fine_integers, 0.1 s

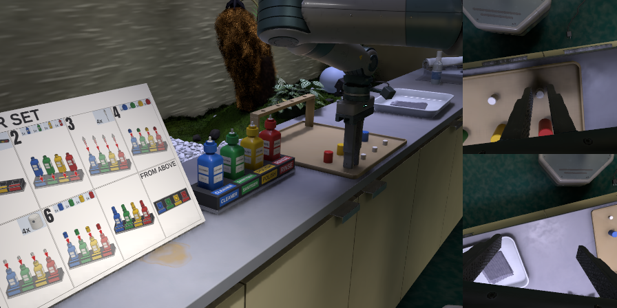R 481 -261 309, 0 0 -100, 14 99 0, 128. L 409 250 20, 0 -1 -100, -25 97 0, 25. Base. Camera -354 1265 458, 74 -60 -32, -63 -78 1
48073,-26098,30910,-2136,-31308,16,12800,40939,24957,2013,3929,-31132,74,2470,0,0,0

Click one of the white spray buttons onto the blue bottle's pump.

48082,-26104,30906,-2136,-31306,12,12800,41018,24952,2038,3935,-31185,-22,0,-15,12,1
